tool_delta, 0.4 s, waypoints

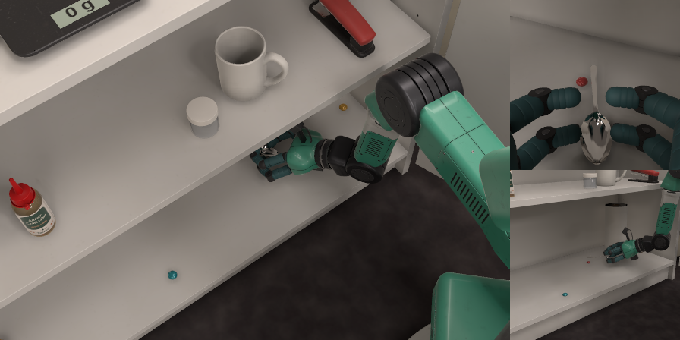R -53 1218 794, -84 38 39, 42 -1 91, 19, tips 18 -18 129, 18 16 129, -18 21 130, -18 -20 130. Camera 1359, -4 85 52, 100 5 0

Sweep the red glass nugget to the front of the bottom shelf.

R487479508503490499500t500499500i500500500m500497498r500504498
